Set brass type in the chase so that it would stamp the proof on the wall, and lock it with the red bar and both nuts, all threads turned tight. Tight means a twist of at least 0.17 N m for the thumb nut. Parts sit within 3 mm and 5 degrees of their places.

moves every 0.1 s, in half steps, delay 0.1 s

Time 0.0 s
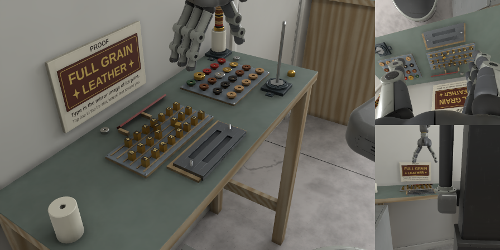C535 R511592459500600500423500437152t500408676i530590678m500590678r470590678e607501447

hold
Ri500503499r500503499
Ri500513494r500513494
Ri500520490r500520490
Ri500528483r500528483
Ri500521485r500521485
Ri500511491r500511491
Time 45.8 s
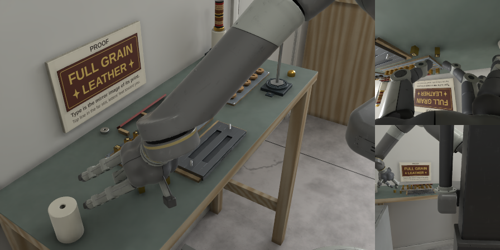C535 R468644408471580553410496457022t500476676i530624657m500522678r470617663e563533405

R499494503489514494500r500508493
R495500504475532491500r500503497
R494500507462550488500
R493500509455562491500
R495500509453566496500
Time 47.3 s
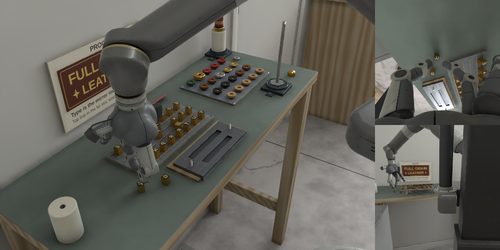C535 R467643410498600504454496589022t500476676i530624657m500522678r470625657e557533423

R500514500
R500510500
R500506500
R501504502
hold
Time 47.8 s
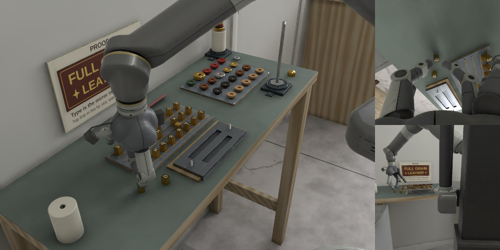C535 R467646410497600504458495591022t500476676i530624657m500522678r470625657e557534423

hold
hold
R498502496502504499500t500501500m500499500
R500506494502506499500
R500516496500504500500
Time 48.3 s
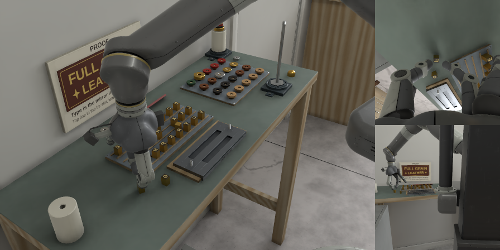C535 R467647410498600505460494592021t500477676i530624657m500521678r470625657e556535422

R500522500
R500524500
R500520500
R502512499
R500504500
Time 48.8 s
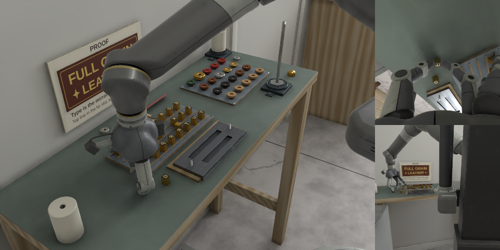C535 R467652410498600505461495592021t500477676i530624657m500521678r470625657e555537422

R500502500
hold
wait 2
Rt500505500m500495500
hold
Rt500505500m500495500
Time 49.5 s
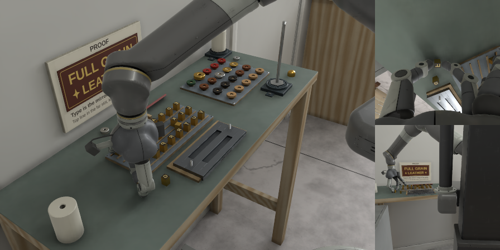C535 R467653410498600505461495592017t500479676i530624657m500519678r470625657e555537422

Rt500502500m500499500
Rt500503499i500499501m500494498r500499501
Rt500506497i500494505m500489495r500493506
Rt500509496i500493506m500485493
Ri500492506m500486494r500492506
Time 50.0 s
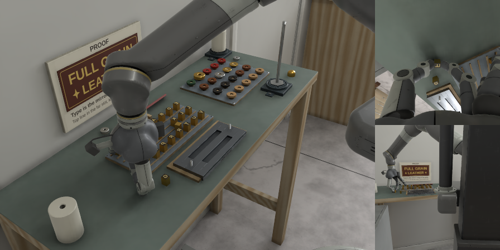C535 R467653410498600505461495592011t500481675i530620661m500516677r470620661e555537422

R500494500t500509497i500492506r500492506
R500484500i500492506r500492506
R500474500i500492505r500492505
R503470501i500492505r500492505
R503468503i500492505r500492505
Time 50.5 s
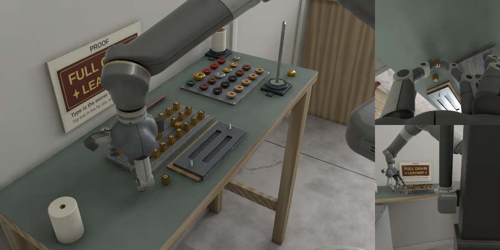C535 R467648410498600505461495592011t500482675i530608669m500516677r470608669e556535422

R508466508499498498500i500492505r500492505
R520470522499494498500i500492504r500492505
R539482542500488500500i500493504r500494503
R554490555503482501500i500494503
R561496563503480501500
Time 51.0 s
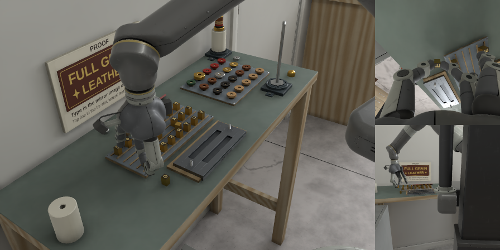C535 R475642418497600505453494588011t500482675i530597676m500516677r470597675e563526427

R562498565503480501500r500498501
R565500566503480501500
R565500566504480500500
R565498566505480502500
R564498564506480504500
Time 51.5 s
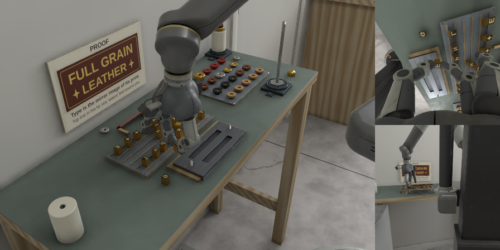C535 R492642436493600507437490577011t500482675i530595676m500516677r470596676e576515435

R567500565506480504500
R567500565506480504500
R567500565506480504500
R563500560506480504500
R556500555507482506500
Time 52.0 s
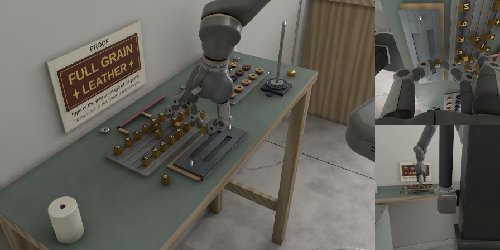C535 R510642454486599511423483562011t500482675i530595676m500516677r470596676e591506440

R541500541504488505500
R525500524503494501500
R511502511
R502508504
R500508500500500500500
